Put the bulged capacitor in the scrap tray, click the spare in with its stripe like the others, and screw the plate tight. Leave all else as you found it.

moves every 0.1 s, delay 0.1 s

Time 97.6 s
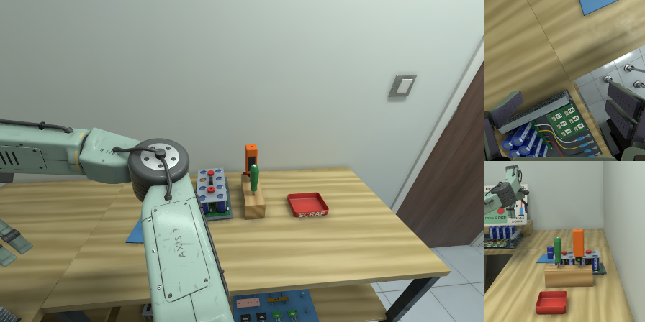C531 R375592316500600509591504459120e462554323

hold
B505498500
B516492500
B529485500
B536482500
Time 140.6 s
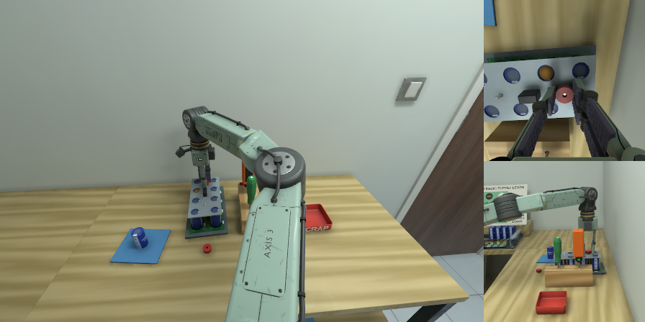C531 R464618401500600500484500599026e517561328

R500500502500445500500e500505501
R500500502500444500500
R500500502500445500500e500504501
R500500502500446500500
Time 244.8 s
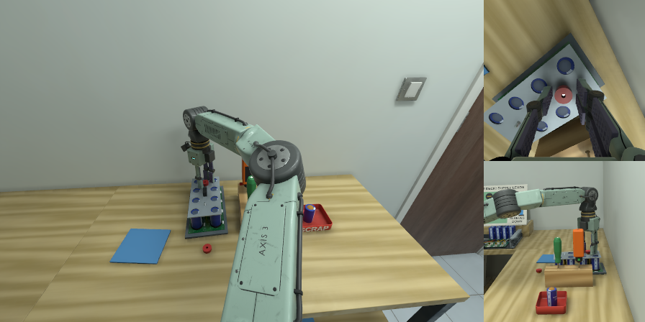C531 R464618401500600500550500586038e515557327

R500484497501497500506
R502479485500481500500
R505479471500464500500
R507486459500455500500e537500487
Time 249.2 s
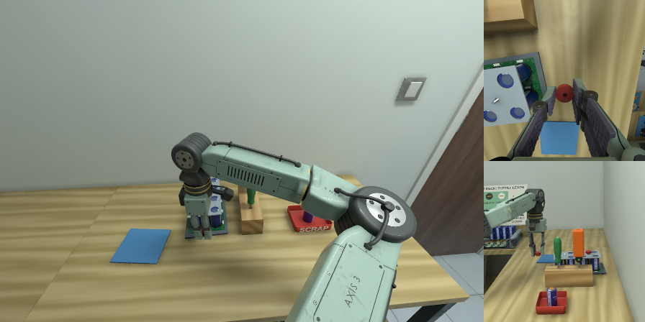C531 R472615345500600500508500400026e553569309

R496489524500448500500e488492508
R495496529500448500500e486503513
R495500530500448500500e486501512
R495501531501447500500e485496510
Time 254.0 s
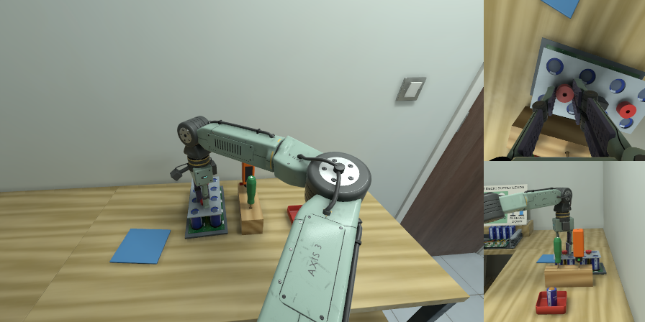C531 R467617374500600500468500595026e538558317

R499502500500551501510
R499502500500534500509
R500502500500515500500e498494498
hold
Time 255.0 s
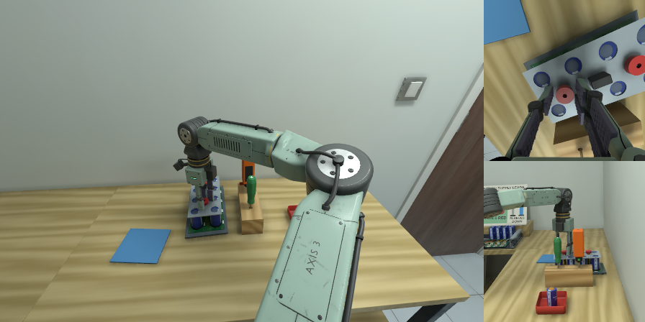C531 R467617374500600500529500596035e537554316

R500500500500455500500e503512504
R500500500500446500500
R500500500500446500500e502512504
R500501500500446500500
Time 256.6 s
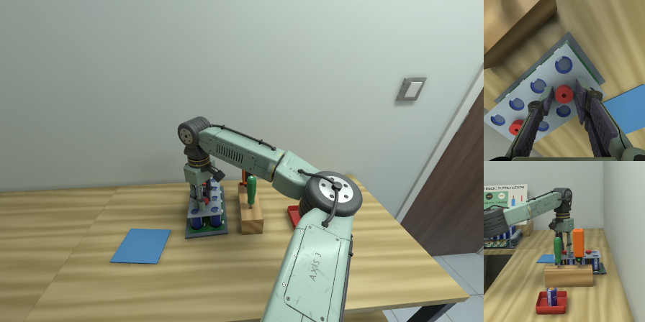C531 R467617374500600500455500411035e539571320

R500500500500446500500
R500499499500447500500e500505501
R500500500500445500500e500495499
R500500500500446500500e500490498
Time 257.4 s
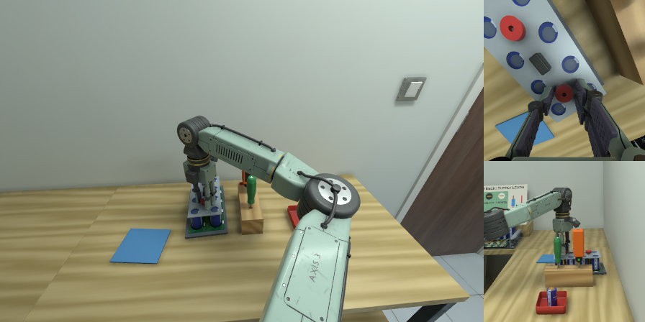C531 R467617374500600500595500470035e539574321

R500499500500446500500e501493498
R500500500500446500500e500489498
R501499500500450500482
R500500500500466500500
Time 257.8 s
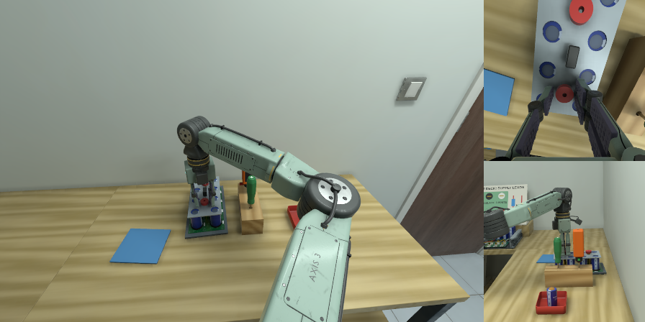C531 R467617374500600500592500539035e539572321

R500501500500487500500
hold
hold
hold
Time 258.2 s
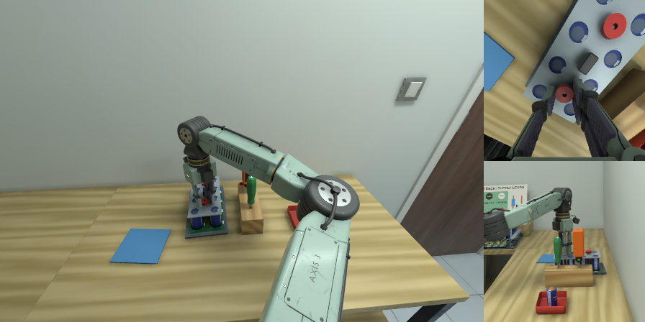C531 R467617374500600500575500566027e539574321

hold
R500500500500522500500e500494499
R500500500500545500500
R500500500500554500500e500491498
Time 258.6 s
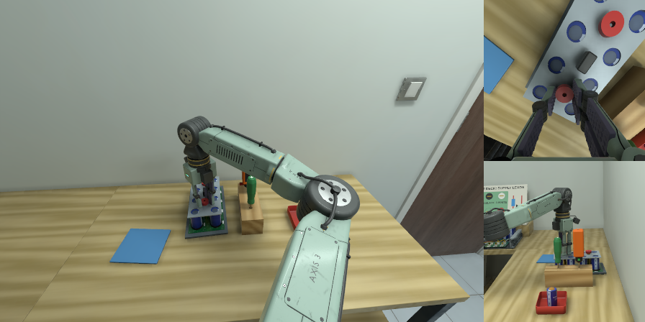C531 R467617374500600500583500556026e539573321

R500500500500554500500
R500500500500555500500e500491498
R500500500500555500500
R500500500500554500500e500489497
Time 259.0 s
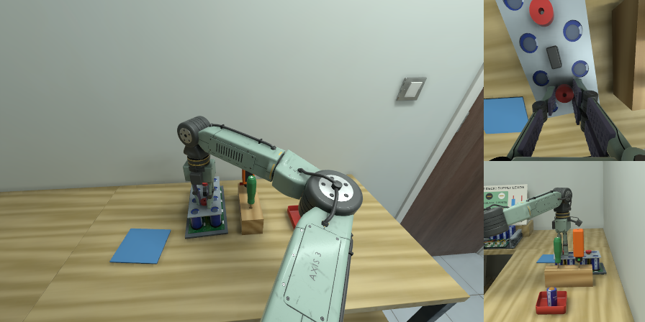C531 R467617374500600500595500468026e539569320

R500500500500554500500
R501500500500553500500e500490497
R501500500500555500500
R501500499500554500500e500490497
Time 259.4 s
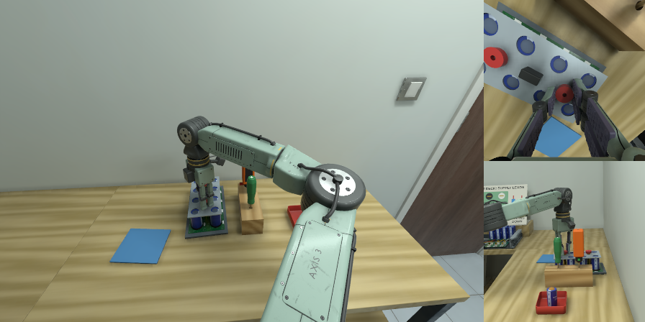C531 R467617374500600500551500414026e539565319

R501500499500555500500e499486496
R501500499500554500500
R501500499500554500500e499488496
R501500499500555500500
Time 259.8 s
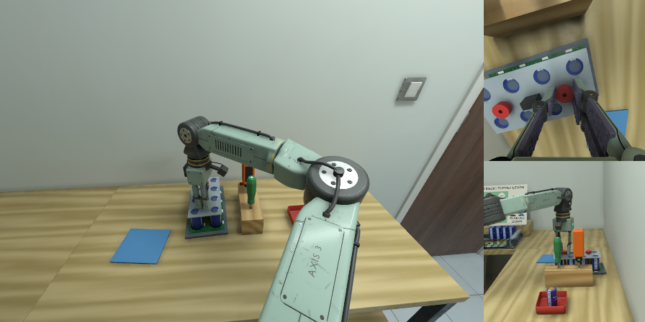C531 R467617374500600500463500407026e538559317

R501500499500554500500e501501500
R500500499500553500500
R500500499500554500500
R500500498500553500500e501502500
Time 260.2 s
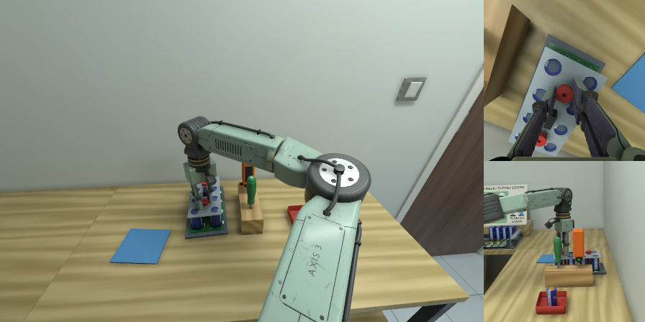C531 R467617374500600500407500463026e538558317

R500500499500553500500
R500500499499554500500
R500500499500554500500e500502501
R500500499500555500500
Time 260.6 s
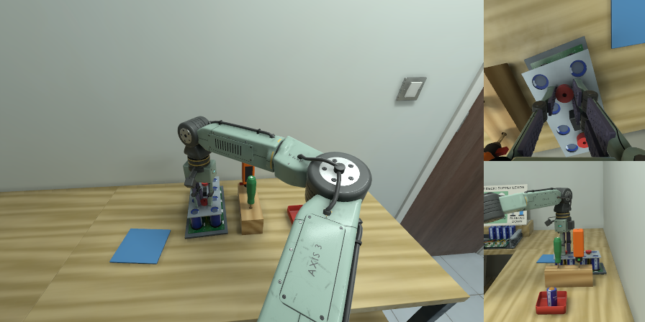C531 R467617374500600500405500532026e538558317

R499500499499554500500
R499500499500554500500e499501501
R499500499500555500500
R499500499500554500500
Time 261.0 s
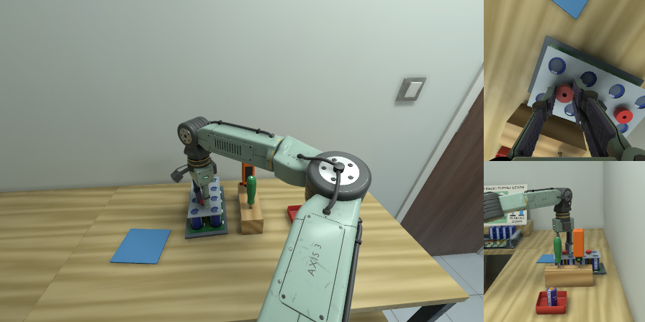C531 R467617374500600500468500595026e538558317

R499500499500551500510e498490497
R499500500500533501509
R500500500500514500500
R501500500500504500500
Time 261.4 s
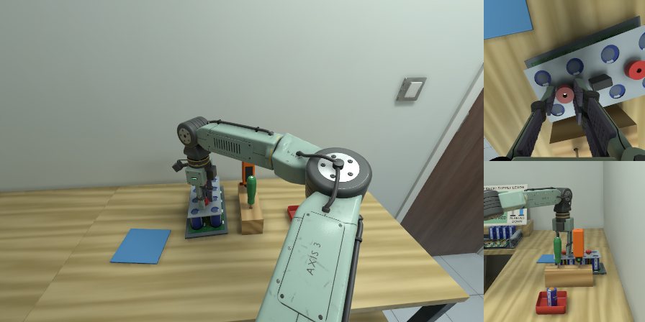C531 R467617374500600500527500596035e537556316

hold
hold
hold
hold
R500500500500477500500e501503501
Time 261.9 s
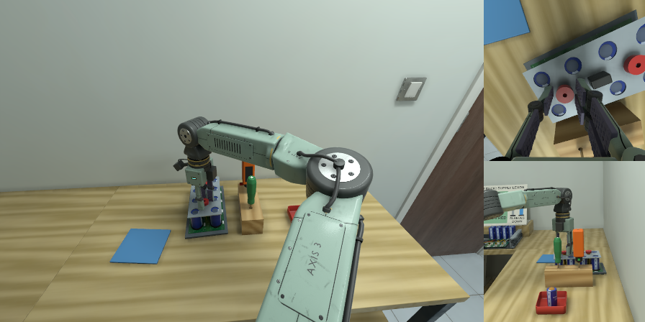C531 R467617374500600500529500596035e537556316

R500500500500454500500
R500500500500447500500e502513504
R500500500500446500500
R500500500500446500500e501511503
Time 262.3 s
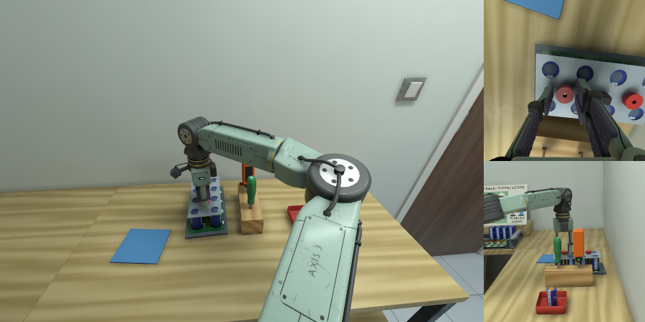C531 R467617374500600500467500594035e538559317

R500500500500445500500
R500500500500446500500e500511504
R500500500500446500500
R500500500500446500500e500509503
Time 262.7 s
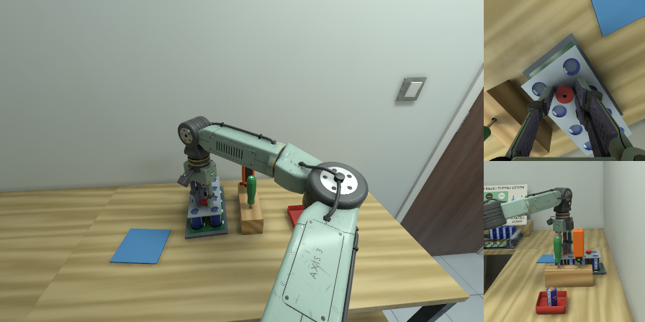C531 R467617374500600500408500540035e539564319

R500501500500445499500
R500500500501446499500e500508502
R499500500500446500500
R500500500500445500500e501507501
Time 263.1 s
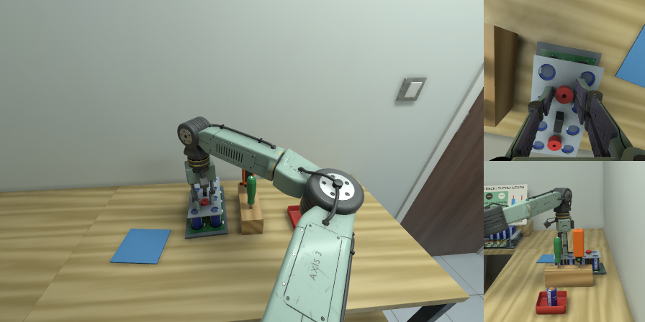C531 R467617374500600500408500461035e539569320

R500501500500446500500
R500500500500447500500e499506502
R499500500500445500500
R500500500500446500500e499507502
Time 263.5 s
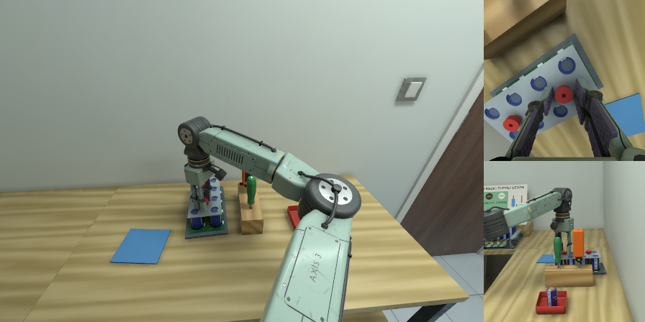C531 R467617374500600500465500406035e539572321

R500500500500445500500
R500500500500447500500e500496499
R500500500500446500500e500489498
R501499500500446500500
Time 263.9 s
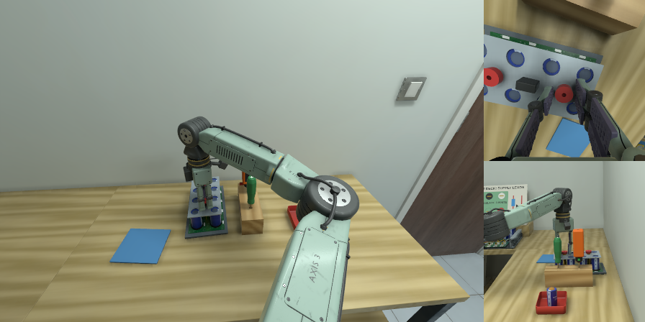C531 R467617374500600500545500411035e539574321

R500500500500445500500e501503500
R500501500500446500500
R500500500501445500500e500505501
R500500500500447500500e501493498
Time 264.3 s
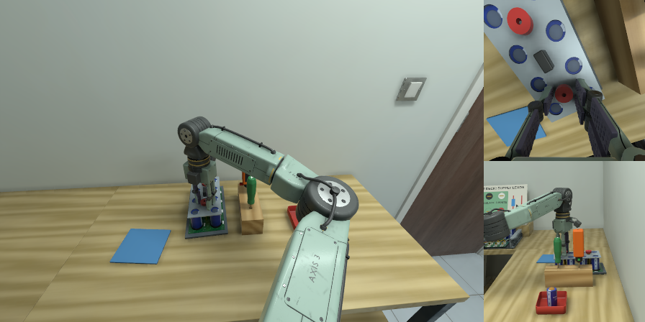C531 R467617374500600500596500473035e539574321

R500500500500447500500e500490498
R500499500500445500500
R500500500500449500482e500506501
R500501500500467500500
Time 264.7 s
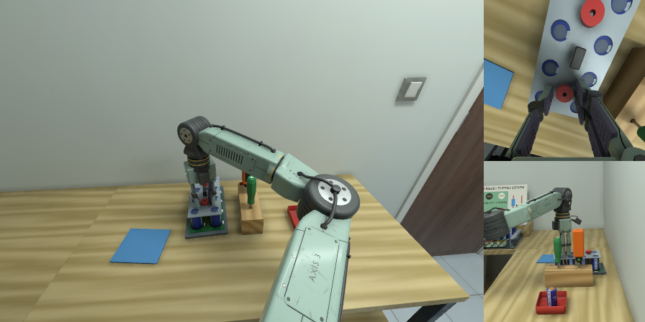C531 R467617374500600500582500557034e539573321

R500500500500486500500
hold
hold
hold
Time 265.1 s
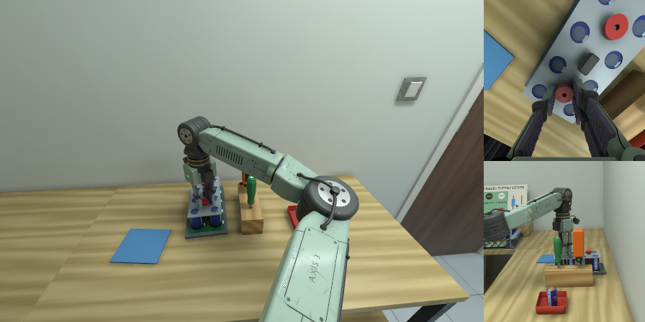C531 R467617374500600500574500567026e539574321

R500500500500500500500
hold
hold
R499500500500523500500e499496500
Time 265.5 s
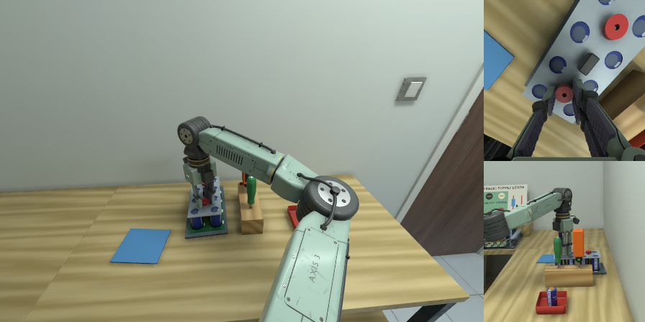C531 R467617374500600500574500567026e539574321

R499500500500545500500
R500500500500554500500e501492498
R500500500500555500500
R500500500500554500500e500491498
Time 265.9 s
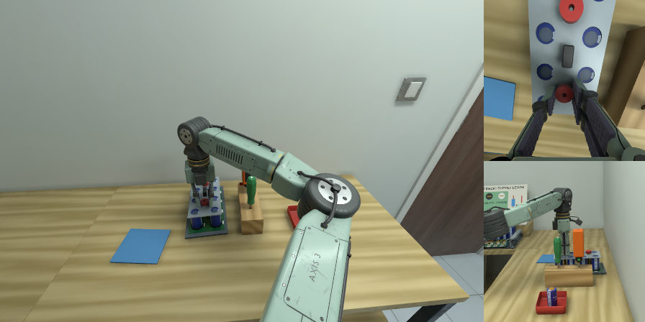C531 R467618374500600500599500510026e539572321

R500500500500554500500
R500500500500555500500e501491497
R500500500500554500500
R500500500500555500500e500489497
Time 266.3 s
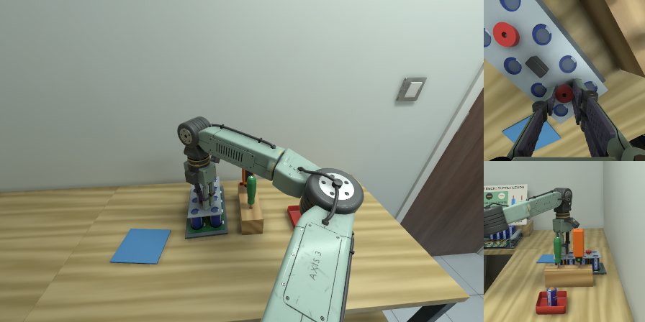C531 R467618374500600500576500435026e539569320

R500500500500555500500
R500500500500554500500e499488497
R501500500500554500500
R501500499500554500500e499489497
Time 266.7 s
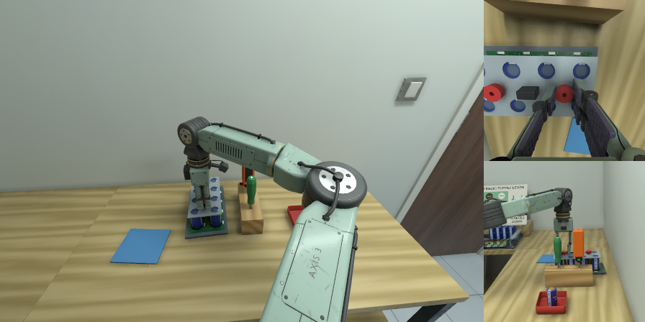C531 R467618374500600500504500400026e538564319

R501500499500554500500
R501500499500554500500e498487496
R501500499500555500500
R500500499500554500500e500500500
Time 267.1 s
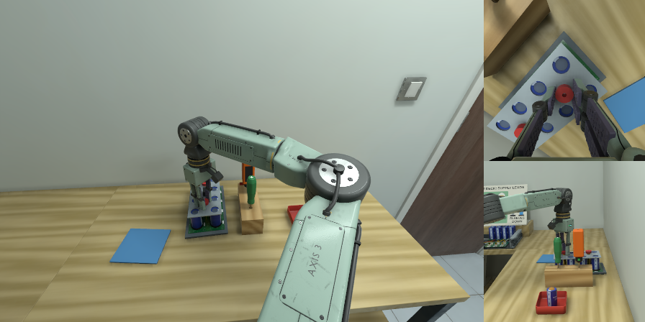C531 R467617374500600500423500437026e538558317

R500500499500554500500
R500500499500555500500
R500500499500554500500e501501500
R500500499500554500500
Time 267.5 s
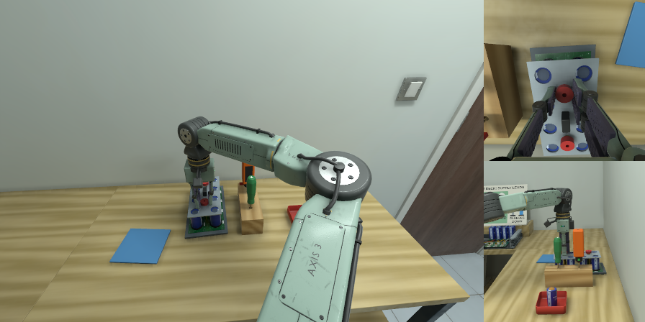C531 R467617374500600500401500513026e538558317

R500500499500554500500
R500500499500555500500e500503501
R500500499500554500500
R500500499500554500500
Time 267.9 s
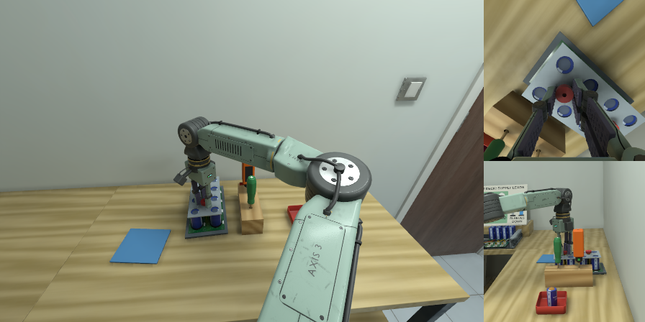C531 R467617374500600500433500574026e538558317

R499500499500555500500e500502501
R499500499500554500500
R499500499500550500510
R499500499500534500509
